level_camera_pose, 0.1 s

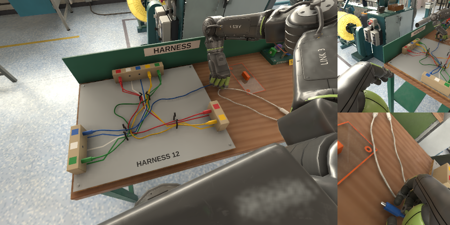R 204 484 463, -6 100 -1, 38 1 -93, 10, tips 17 29 107, 17 65 108, 6 43 74, -10 40 66, -21 40 59. L -564 228 96, 60 79 -12, -29 8 -95, 96, tips 15 12 123, 21 -106 124, 4 -106 125, -13 -107 122, -28 -104 102. Base. Head -23 57. Camera 486, 0 84 55, 100 0 0
R551621366494600499538501407010t500500500i500500500m500500500r500500500l500500500 L359557274560579488471508405096t500500500i500500500m500500500r500500500l500500500 B500500500 E500500

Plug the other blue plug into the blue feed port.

R551621366494600499538501407005t501505500i501495500r500500499
